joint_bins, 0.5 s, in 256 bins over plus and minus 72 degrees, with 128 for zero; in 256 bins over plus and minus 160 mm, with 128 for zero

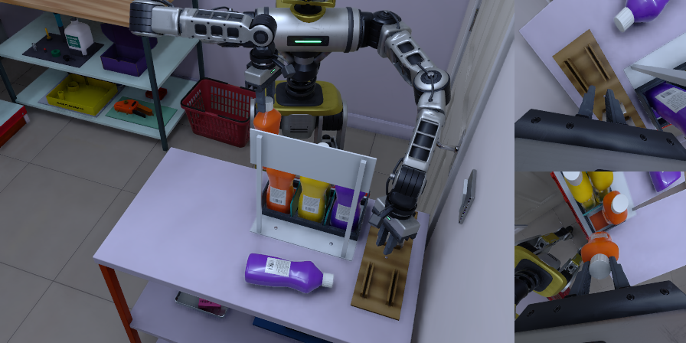R joints 127 43 -98 126 -61 85 25, 309 -119 298, 5 5 -100, 83 -55 1, 33. L joints 91 18 -109 44 -73 70 -41, 627 174 106, 10 -10 -99, -90 -43 -5, 20. Torso joints 479. Base. Camera 1347 -135 1103, -70 0 -72, -1 100 0

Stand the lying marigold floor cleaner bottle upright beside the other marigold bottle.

134 118 125 121 135 126 163 54 128 128 128 128 128 128 128 45 128 128 128 128
